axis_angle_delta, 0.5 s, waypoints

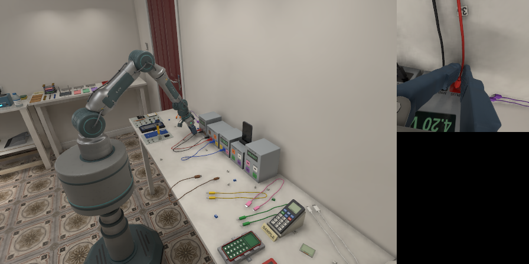R 663 135 27, 38 5 -93, 4 100 7, 7. Base. Camera 33 -1132 776, 41 78 -47, 87 -49 -5

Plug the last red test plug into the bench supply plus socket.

position: 2.3 -0.1 0.8; rotation: 0.34 -0.93 -0.12 0.4; gripper: 0.8
base: 0.0 0.0 0.0
